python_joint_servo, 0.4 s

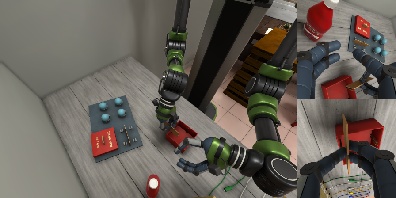R joints -25 6 104 -11 -76 -138, 513 -7 124, -5 25 -97, -97 21 11, 0, tips 0 -6 144, 12 8 146, -12 8 146. L joints 8 20 82 83 -99 64, 640 91 225, 40 -68 -62, -45 -73 51, 20, tips 0 19 145, 12 -18 147, -12 -18 147. Torso joints 576. Base. Camera 795 69 702, -49 -34 -80, -57 82 0
right.servo_j([-0.433, 0.107, 1.820, -0.200, -1.327, -2.414])
right.gripper.move(0.000)
right.move_thumb(0.000, -0.006, 0.144)
right.move_index(0.012, 0.008, 0.146)
right.move_middle(-0.012, 0.008, 0.146)
left.servo_j([0.146, 0.346, 1.436, 1.456, -1.726, 1.117])
left.gripper.move(0.020)
left.move_thumb(0.000, 0.019, 0.145)
left.move_index(0.012, -0.018, 0.147)
left.move_middle(-0.012, -0.018, 0.147)
torso.move(0.576)
base.move(0.000, 0.000, 0.000)

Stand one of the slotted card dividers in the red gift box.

right.servo_j([-0.584, 0.117, 1.767, -0.249, -1.302, -2.321])
right.move_thumb(0.000, 0.015, 0.132)
right.move_index(0.012, -0.009, 0.138)
right.move_middle(-0.012, -0.008, 0.138)
left.servo_j([0.145, 0.347, 1.435, 1.456, -1.725, 1.118])
